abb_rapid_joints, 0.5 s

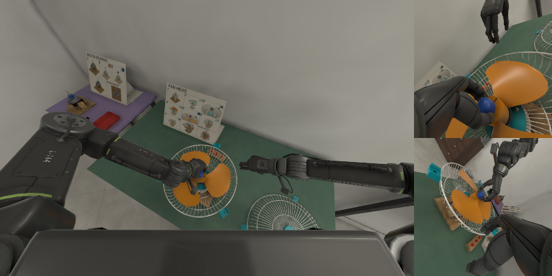R joints 76 72 -122 126 33 -14 4, 368 -192 213, 29 2 -96, 25 96 10, 64, tips 13 1 105, 19 77 106, 6 78 106, -8 34 56, -18 33 50. L joints 77 32 -127 123 9 -53 89, 359 31 185, 0 -2 -100, -77 64 -1, 24, tips 13 -21 104, 19 -58 105, 5 -58 105, -8 -34 54, -18 -33 48. Torso joints 870. Base. Head 0 54. Camera 126 -1 790, 58 0 -81, 0 -100 0
T_ROB_R: MoveAbsJ [76.2,72.4,-122.4,125.6,33.2,-13.6,4.2], vmax, fine, tool0;
T_ROB_R: g_MoveTo 64.0;
T_ROB_R: Set_thumb [12.7,1.1,104.5];
T_ROB_R: Set_index [19.5,77.2,105.5];
T_ROB_R: Set_middle [5.7,78.1,105.6];
T_ROB_R: Set_ring [-8.0,33.9,55.5];
T_ROB_R: Set_little [-17.7,33.1,50.1];
T_ROB_L: MoveAbsJ [77.0,32.3,-127.0,123.5,9.2,-52.5,89.2], vmax, fine, tool0;
T_ROB_L: g_MoveTo 24.2;
T_ROB_L: Set_thumb [13.4,-20.8,104.1];
T_ROB_L: Set_index [19.4,-57.6,104.9];
T_ROB_L: Set_middle [4.6,-57.6,104.9];
T_ROB_L: Set_ring [-7.9,-33.7,53.7];
T_ROB_L: Set_little [-17.8,-32.9,48.1];
Set_torso [869.9];
Set_base [0.0,0.0,0.0];
Set_head [0.1,54.4];

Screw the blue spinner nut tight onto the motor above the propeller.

T_ROB_R: MoveAbsJ [76.0,72.5,-122.4,125.5,33.0,-13.5,4.3], vmax, fine, tool0;
T_ROB_R: Set_thumb [12.6,1.2,104.5];
T_ROB_R: Set_index [19.5,77.3,105.5];
T_ROB_R: Set_middle [5.6,79.0,105.6];
T_ROB_R: Set_ring [-8.0,33.9,55.6];
T_ROB_R: Set_little [-17.6,33.1,50.1];
T_ROB_L: MoveAbsJ [96.5,17.6,-147.6,103.4,4.3,15.4,56.5], vmax, fine, tool0;
T_ROB_L: g_MoveTo 8.8;
T_ROB_L: Set_thumb [14.8,-45.7,95.2];
T_ROB_L: Set_index [18.6,-45.8,102.1];
T_ROB_L: Set_middle [4.8,-44.5,100.1];
T_ROB_L: Set_ring [-7.8,-33.6,49.9];
T_ROB_L: Set_little [-17.3,-32.9,45.6];
Set_base [0.0,-0.2,0.0];
Set_head [0.2,54.4];
